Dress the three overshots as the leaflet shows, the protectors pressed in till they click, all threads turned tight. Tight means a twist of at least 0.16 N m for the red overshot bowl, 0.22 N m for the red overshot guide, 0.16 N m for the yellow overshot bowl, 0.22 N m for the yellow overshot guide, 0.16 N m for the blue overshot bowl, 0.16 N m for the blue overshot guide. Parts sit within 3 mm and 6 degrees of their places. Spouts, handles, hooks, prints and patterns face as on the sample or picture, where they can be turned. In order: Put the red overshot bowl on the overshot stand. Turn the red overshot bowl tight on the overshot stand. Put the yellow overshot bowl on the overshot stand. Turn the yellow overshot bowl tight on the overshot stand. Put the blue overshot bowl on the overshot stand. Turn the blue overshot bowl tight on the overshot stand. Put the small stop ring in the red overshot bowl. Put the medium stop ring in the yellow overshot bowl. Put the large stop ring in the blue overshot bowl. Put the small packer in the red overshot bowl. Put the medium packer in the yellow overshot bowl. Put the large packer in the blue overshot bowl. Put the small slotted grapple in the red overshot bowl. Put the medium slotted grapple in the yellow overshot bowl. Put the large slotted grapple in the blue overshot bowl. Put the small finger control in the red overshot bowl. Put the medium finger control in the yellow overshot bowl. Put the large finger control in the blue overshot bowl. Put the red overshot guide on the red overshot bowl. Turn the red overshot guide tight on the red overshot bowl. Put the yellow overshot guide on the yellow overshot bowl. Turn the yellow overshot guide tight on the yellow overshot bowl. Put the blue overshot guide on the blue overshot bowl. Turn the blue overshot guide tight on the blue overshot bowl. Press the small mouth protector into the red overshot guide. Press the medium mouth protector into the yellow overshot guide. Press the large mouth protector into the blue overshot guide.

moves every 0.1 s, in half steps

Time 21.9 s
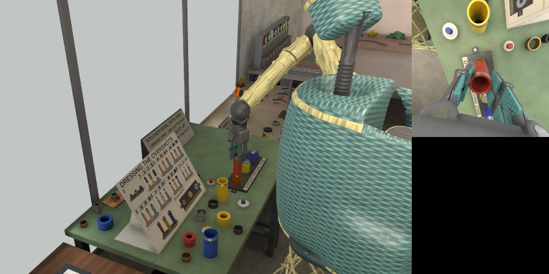C528 R536726619500600500446500584038e622600669

R498500498500604502500
R500500498500606502500e509516502
R500500498500606502500
R500500498500606502500e509516502
R498500498500606500500
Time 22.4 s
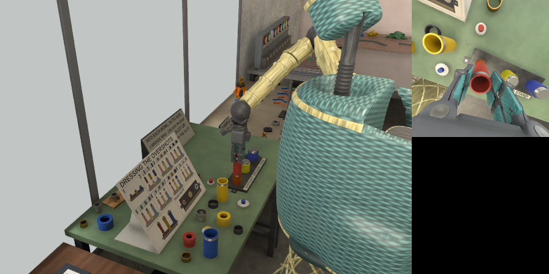C528 R536726619500600500540500592038e624603669

R498500498500606500500e507516505
R498500498500604502500
R500500498500604502500e509516502
R500500500500606502500
R500500500500606502500e513516504
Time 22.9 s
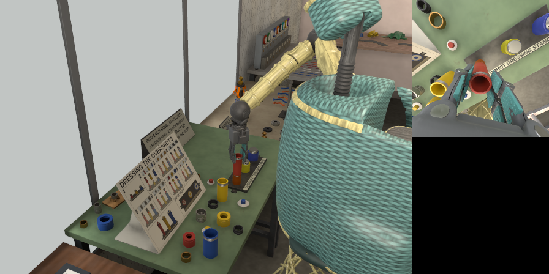C528 R536726619500600500598499518038e626606670

R500500500500606502500
R500500500500598502500
R500500500500562502500e506512501
R500500498500522502500
hold
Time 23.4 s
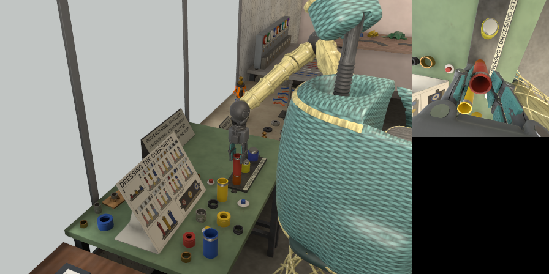C528 R536726619501600500588499453038e627609671

hold
R500498498500500500500
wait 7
R500500498500500500510
R500500498500500500508
hold
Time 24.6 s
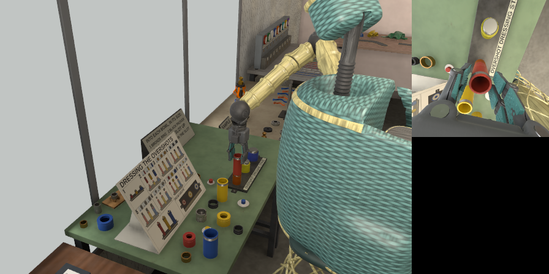C528 R536726619501600500588499453046e627609671

hold
R500500500500490500500
R500500500500454502500
R498500500500418502500e498492498
R498500498502402500500
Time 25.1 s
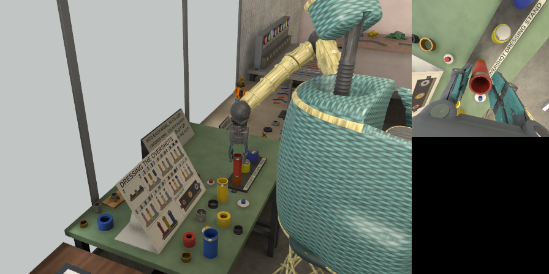C528 R536727619500600500600500493046e627608671

R498500498502400500500e491490498
R500500498500398500500
R502498500500398498500e498492498
R500498500502400498500
R498500498500400500500e491488498
